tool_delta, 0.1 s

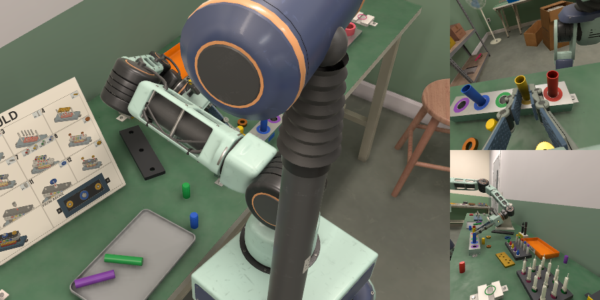R 37 989 1032, 75 53 -39, -46 0 -89, 17. Base. Camera 1051, 1 70 71, 100 -1 0

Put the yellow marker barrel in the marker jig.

R500500500500500500513 B500500500
